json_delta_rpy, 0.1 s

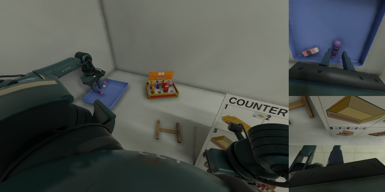R 269 -68 91, -1 0 -100, 54 -84 0, 0. L 253 626 48, 1 1 -100, -96 -29 -2, 34. Base. Head 42 44. Camera 91 55 462, 54 48 -69, 67 -74 0

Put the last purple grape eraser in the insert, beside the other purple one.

{"left": {"position": {"x": 1.5, "y": -0.1, "z": -11.0}}}
